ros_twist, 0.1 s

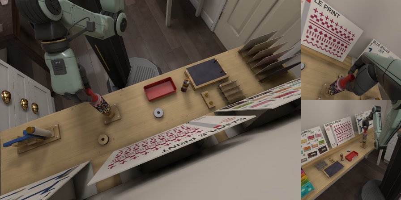R 82 -501 274, 0 0 -100, 31 -95 0, 10, tips 15 34 149, 24 74 150, 8 53 85, -13 49 76. Base. Camera 359 -653 740, -12 34 -93, 97 22 -4

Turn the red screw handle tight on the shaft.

twist: {linear: {x: 0.000, y: 0.000, z: 0.000}, angular: {x: 0.00, y: 0.00, z: 0.00}}
gripper: {position: 0.000}
thumb: {thumb_x: -0.010, thumb_y: -0.058, thumb_z: 0.010}
index: {index_x: -0.011, index_y: 0.055, index_z: 0.013}
middle: {middle_x: 0.000, middle_y: 0.000, middle_z: 0.000}
ring: {ring_x: 0.000, ring_y: 0.000, ring_z: 0.000}
cmd_vel: {linear: {x: 0.000, y: 0.000}, angular: {z: 0.00}}
